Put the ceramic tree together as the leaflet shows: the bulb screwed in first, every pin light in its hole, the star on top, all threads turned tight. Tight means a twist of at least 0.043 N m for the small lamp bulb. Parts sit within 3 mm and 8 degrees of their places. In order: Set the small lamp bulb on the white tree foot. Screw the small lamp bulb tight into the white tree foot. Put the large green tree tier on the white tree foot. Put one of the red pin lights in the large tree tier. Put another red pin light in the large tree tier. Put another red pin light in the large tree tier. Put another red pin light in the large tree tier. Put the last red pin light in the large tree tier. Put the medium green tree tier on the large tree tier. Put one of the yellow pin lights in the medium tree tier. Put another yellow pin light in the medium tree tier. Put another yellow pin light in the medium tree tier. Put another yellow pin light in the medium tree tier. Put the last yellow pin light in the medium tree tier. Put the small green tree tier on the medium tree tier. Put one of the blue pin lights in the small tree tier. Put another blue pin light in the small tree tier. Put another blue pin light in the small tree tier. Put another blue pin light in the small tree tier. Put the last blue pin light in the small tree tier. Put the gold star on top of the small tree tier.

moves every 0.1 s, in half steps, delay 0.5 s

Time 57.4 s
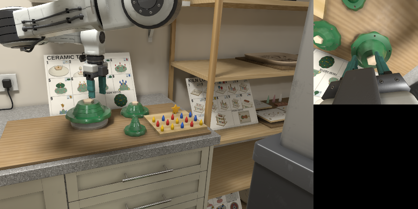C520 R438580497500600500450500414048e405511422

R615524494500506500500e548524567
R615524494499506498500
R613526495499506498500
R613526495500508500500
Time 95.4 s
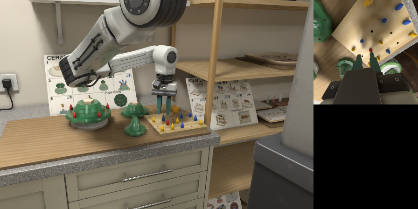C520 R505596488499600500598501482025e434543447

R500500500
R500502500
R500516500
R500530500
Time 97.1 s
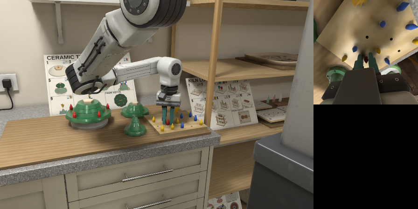C520 R509607489500600500599500483016e438549446

R500500500500500500497
R500498500
R500484500
R498468501
R481462506500498500500e483478505
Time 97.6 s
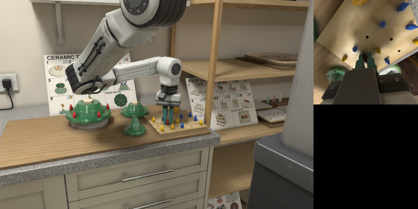C520 R509607489500600500599500483012e438549446

R458464513500496500500
R430464523500492500500
R411462529500490500500
R399462533500490500500
R397466533498490501500
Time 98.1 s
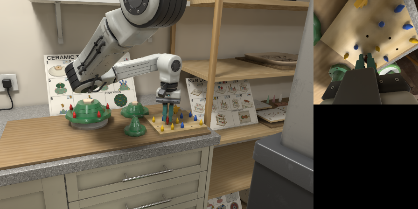C520 R508604489500600500599500483012e437548446

R396472538500490500500e461466474
R395478540500490500500e464464478
R393482539500488500500
R395486538500488500500
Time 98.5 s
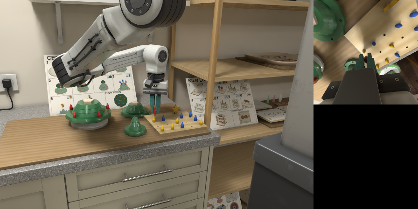C520 R493595494500600500599500489012e429542443

R395490538501490502500
R393494539501490502500
R393500539500490500500
R395502538500490500500e490478503
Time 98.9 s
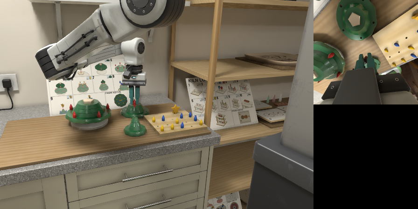C520 R471589502500600500600500497012e421535437

R398504535501490502500e494476508
R403506532501490502500e499484511
R424508525502492501500e501490510
R450508515
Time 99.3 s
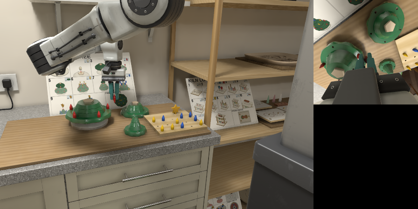C520 R448588510500600500600500505012e417531434

R477508507501498502500
R492510502
hold
hold
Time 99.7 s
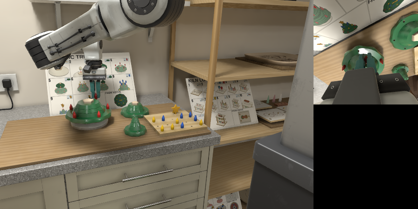C520 R429589517500600499599500511012e416527435

hold
R502510499
R502520501
R502522501
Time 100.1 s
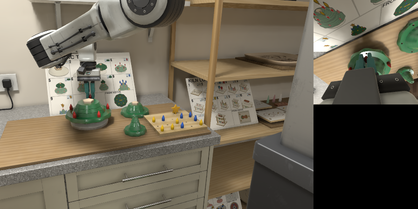C520 R422591519500600500599500513012e416526437

R501518502502500499500
R500516500
R500516500
R502510499
hold
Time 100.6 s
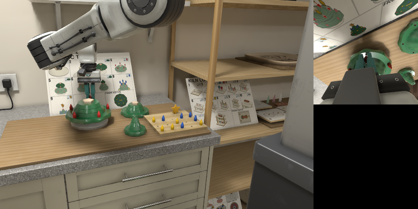C520 R422593519500600500599500513012e417528437

hold
hold
R500500500500500500510
hold
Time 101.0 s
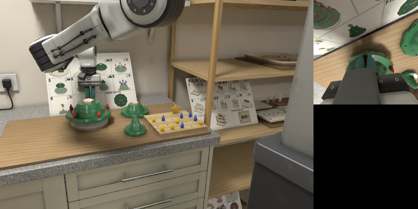C520 R422596519500600500599500513012e418530437

hold
hold
hold
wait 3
R500478500
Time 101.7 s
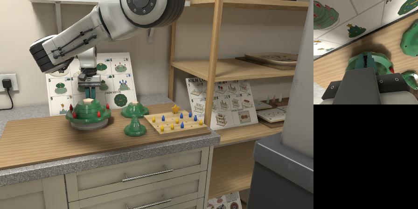C520 R422597519500600500599500513014e418530437

R502456499
R511446501500498500500
R526452503500496500524e492474509
R551458510500494500500
R577466514500492500500
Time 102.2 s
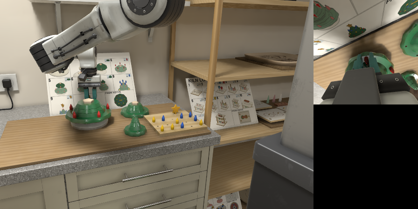C520 R423597519500600500599500513022e418530437

R598480518499490498500
R604494519498490499500
R607508516498490501500
R607516514500490500500e535514540
